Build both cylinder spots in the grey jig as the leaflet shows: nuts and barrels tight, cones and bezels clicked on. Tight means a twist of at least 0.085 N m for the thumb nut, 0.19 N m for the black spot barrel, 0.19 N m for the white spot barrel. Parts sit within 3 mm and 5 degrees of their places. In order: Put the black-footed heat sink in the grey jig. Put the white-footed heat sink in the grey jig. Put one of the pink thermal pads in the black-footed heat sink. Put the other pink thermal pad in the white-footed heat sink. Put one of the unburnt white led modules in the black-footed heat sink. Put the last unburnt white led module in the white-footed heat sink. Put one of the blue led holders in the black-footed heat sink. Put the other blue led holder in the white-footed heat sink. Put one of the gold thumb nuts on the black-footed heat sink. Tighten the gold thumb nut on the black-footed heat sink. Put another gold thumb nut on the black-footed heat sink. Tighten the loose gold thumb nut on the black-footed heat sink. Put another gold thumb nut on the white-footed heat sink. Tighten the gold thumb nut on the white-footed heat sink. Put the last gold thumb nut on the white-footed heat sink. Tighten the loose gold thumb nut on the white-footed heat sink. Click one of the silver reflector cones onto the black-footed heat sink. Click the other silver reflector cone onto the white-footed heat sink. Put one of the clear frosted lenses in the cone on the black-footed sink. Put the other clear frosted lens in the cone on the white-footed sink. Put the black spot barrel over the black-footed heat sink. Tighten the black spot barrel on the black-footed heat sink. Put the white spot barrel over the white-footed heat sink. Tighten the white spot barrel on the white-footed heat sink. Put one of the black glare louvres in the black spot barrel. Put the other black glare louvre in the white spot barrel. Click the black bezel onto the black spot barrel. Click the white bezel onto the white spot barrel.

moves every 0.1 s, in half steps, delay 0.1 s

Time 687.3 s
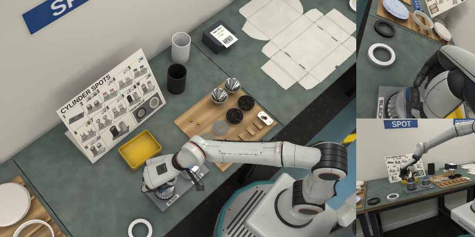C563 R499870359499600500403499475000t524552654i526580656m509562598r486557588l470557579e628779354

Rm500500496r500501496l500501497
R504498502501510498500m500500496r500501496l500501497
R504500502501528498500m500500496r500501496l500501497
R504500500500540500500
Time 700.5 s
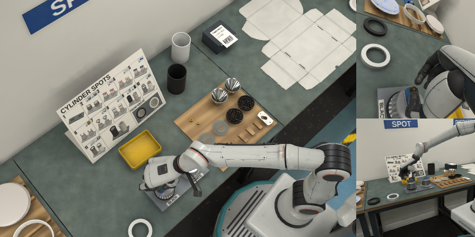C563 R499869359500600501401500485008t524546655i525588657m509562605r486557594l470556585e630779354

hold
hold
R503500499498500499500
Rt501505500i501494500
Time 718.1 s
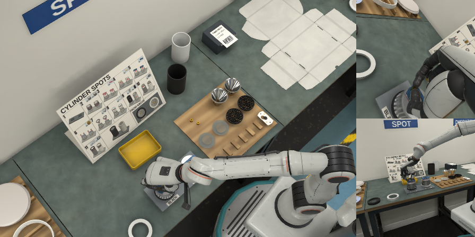C563 R499870359500600499406500533000t524552654i527580657m509563589r486560580l469559572e632778352

R503500499503550499500
R502500501502530501500
hold
hold
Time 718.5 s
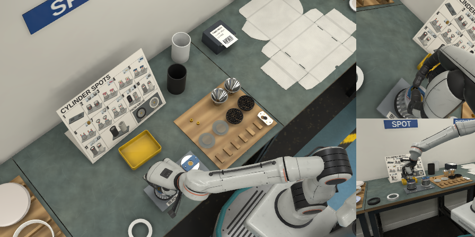C563 R500870359499600499421500562000t522552654i527580657m509563589r486561580l469559572e629779351

R503500499501528498500
R504500500501558498500
R504500497501568498500t506513494m500501499
R504500497501564498500
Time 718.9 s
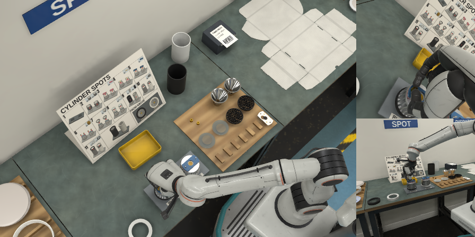C563 R500870359499600500436500577000t522552654i527580657m509563589r486561580l469559572e625779350

R503502499501540498500
hold
R502502501501502498500
hold
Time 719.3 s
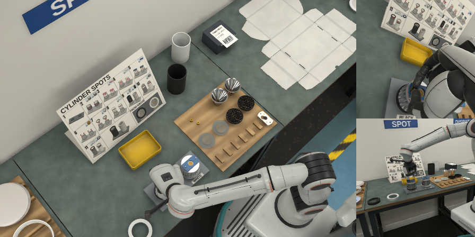C563 R500870359499600500463500593000t522552654i527579657m509564588r486561580l469559572e617781347

R502502501500506500500
R503502499500530500500
R503502499500554500500
R501502498501566498500t507514493
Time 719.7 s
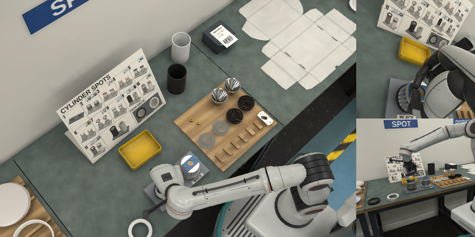C563 R500870359499600500472500596000t522552654i527579657m509564588r486561580l469559572e614782347

R502502496501566498500
R502502496499540497500
R501502498499514497500
hold
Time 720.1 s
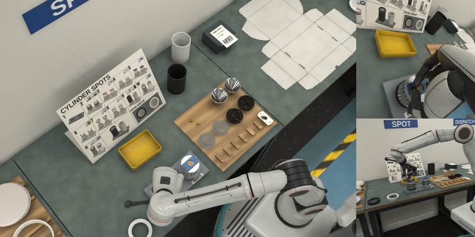C563 R500870358499600500513500599000t522552654i527579656m509564588r486561580l469559572e602788344

hold
R503502499500522500500
R503502499500544500500
R501502498500552500500
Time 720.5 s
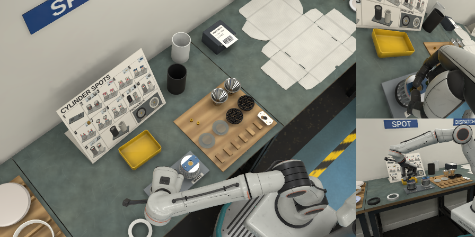C563 R500870358500600500521500598000t523552654i527579656m509564588r486561580l469559572e599789343

R501502498500550500500t506511495i501490495
R501502498498532499500t502504498i500497498
R500502500498512499500t500499500i500501500
Rt500499500
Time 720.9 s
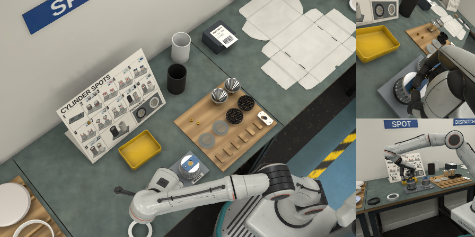C563 R500870357499600500551500586000t522552655i527579656m509564588r486561580l469559572e590795343

Rt500498500i500502501
Rt500497500i500503501
Rt500494500i499507500m500499503r500499502l500499502
Rt501496500i498507500m500499508r500496504
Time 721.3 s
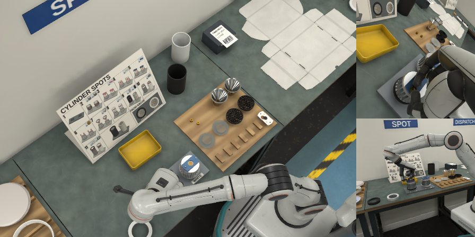C563 R500870357500600500552500585002t522550654i527581657m509564588r486561580l469559572e589796343

Rt502498500i498506500m500499508r500498508l501497507
Ri499501500m499500509r500499506l501498505
Rm499499508r500500504l500499503
Rm500499507r500500503l500500502
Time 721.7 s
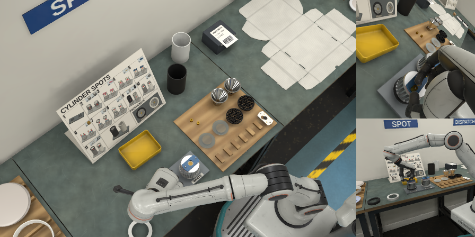C563 R500870357500600500552500585009t524546654i525589657m509563598r486558587l470556579e589796343

Rm500500503r500500503l500500502
Rm500500502r500500503l501500502
Rr500500503l501500502
R504498502500498500500r500500503l500500502
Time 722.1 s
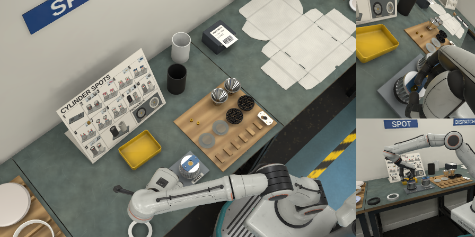C563 R500870357500600500552500585008t524546654i525588656m509562604r486557591l469556581e589796343

R503494504500484500500l500500503
R503490504498468499500
R504492502498446499500l501499501
R503496504499430502500
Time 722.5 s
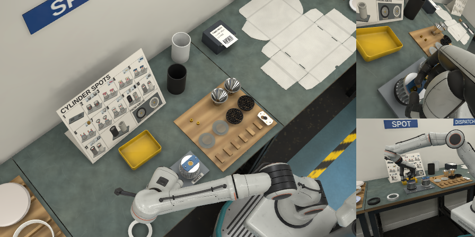C563 R500870358500600499541501591008t524546654i525588656m509561605r486557594l469556584e592793343

R504496502499422502500
R504496502499422502500
R504496502500420504500
R503496504500420504500
